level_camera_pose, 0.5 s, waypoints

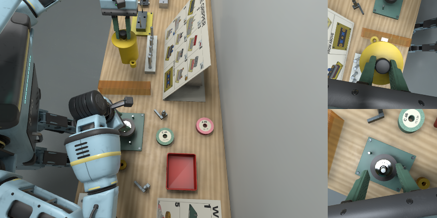R -131 660 250, 25 95 16, 54 -1 -84, 54. L -130 523 527, -1 94 -35, -100 0 1, 27. Camera 777, 2 91 42, 100 -3 0
R467665312525595516554499416054 L467631382499594465400500501027

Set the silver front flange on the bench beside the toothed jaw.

R467674312525595516554499416050 L467630382500594465400500501000
